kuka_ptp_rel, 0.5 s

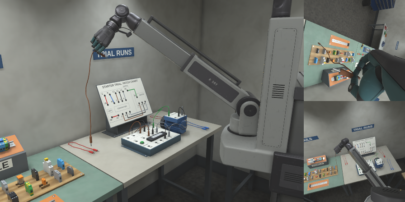R joints -14 126 263 27 -92 -108, 732 245 592, 71 3 -70, -34 89 -31, 0, tips 17 41 103, 20 52 103, 7 33 76, -8 29 69, -18 31 61. Torso joints 704. Base. Camera -13 1204 667, 41 -87 -26, -91 -42 -1

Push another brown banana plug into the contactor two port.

PTP_REL {A1 1.34, A2 -3.88, A3 -57.7, A4 -0.10, A5 0.15, A6 0.10}
